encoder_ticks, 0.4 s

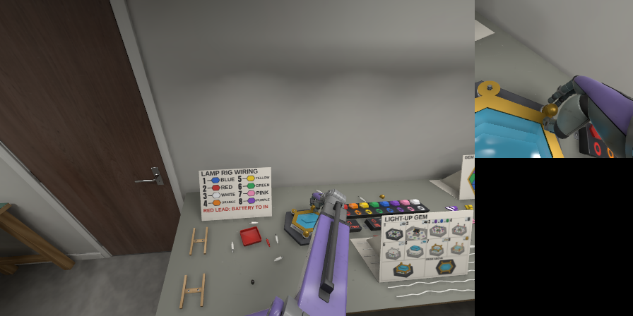R joints 46 83 62 19 -52 -35, 529 -411 938, -2 -1 -100, 94 -33 -2, 28, tips 15 26 122, 24 69 123, 6 69 123, -8 30 75, -18 31 68. Torso joints 706. Base. Camera 42 151 1703, 80 -17 -57, -21 -98 0
2573,2993,62,2267,1461,1650,28,15,26,122,24,69,123,6,69,123,-8,30,75,-18,31,68,706,0,0,2048

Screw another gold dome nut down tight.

2627,3003,146,2471,1127,1047,29,15,26,122,24,70,123,6,69,122,-8,31,78,-17,32,70,706,0,0,2048
